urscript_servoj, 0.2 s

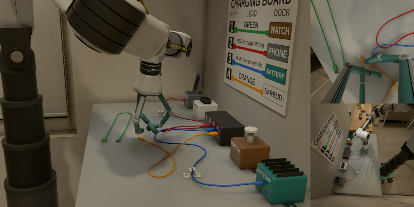R joints 25 59 -54 114 -117 76 -62, 325 -193 14, -5 16 -99, 30 -94 -17, 42, tips 0 53 155, 12 7 168, -13 8 168. Torso joints 448. Base. Camera -8 -1017 362, 40 88 -27, 91 -41 0
servoj([0.4397, 1.0356, -0.9375, 1.9919, -2.0481, 1.3311, -1.0861])
rq_move(193)
set_thumb([0.000, 0.053, 0.155])
set_index([0.012, 0.007, 0.168])
set_middle([-0.013, 0.008, 0.168])
set_torso([0.448])
set_base([0.000, 0.000, 0.0000])

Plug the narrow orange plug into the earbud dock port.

servoj([0.4232, 1.0235, -0.9487, 1.9624, -2.0681, 1.3031, -1.1001])
set_index([0.012, 0.007, 0.167])
set_middle([-0.013, 0.007, 0.167])
set_base([0.000, 0.000, -0.0002])
